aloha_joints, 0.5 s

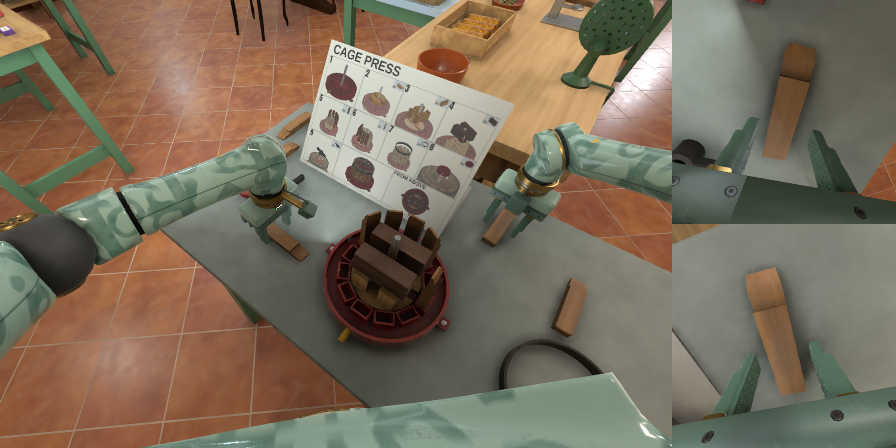R joints 68 57 -89 71 -114 79 40, 469 -437 25, -6 7 -100, -77 -64 0, 54. L joints 66 13 -82 71 89 -99 132, 513 71 41, 7 6 -100, -68 74 0, 54. Torso joints 386. Base. Camera 122 -10 592, 57 -8 -82, -13 -99 0
[1.159, 0.231, -1.431, 1.239, 1.553, -1.736, 2.296, 0.49, 1.186, 1.002, -1.556, 1.236, -1.997, 1.379, 0.706, 0.49, 0.386, 0.000, 0.000, 0.000]

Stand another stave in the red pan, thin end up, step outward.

[1.159, 0.231, -1.431, 1.239, 1.553, -1.736, 2.296, 0.49, 1.167, 0.995, -1.553, 1.228, -1.996, 1.352, 0.708, 0.12, 0.386, 0.000, 0.000, 0.000]
